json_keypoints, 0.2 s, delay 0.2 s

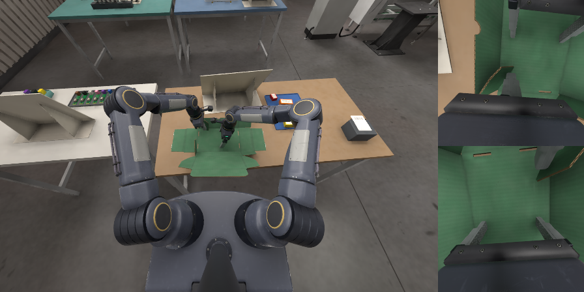R 527 -14 17, 0 26 -96, 100 1 0, 108. L 582 91 47, 1 -26 -97, -100 -2 -1, 0. Base. Head 0 60. Camera 40 0 775, 50 0 -87, 0 -100 0
{"right": {"points": [527.8, -45.8, 132.7, 463.4, -15.1, 17.0, 591.3, -13.2, 17.0]}, "left": {"points": [580.6, 122.0, 163.0, 571.8, 90.8, 47.0, 591.8, 91.1, 47.1]}, "base": [0.0, 0.0, 0.000], "head": [0.001, 1.050]}

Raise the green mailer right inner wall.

{"right": {"points": [527.6, -46.1, 126.8, 462.7, -16.0, 11.1, 590.8, -14.1, 10.7]}, "left": {"points": [572.9, 188.2, 182.9, 563.7, 157.0, 66.9, 583.7, 157.4, 67.0]}, "base": [-0.1, 0.1, 0.000]}
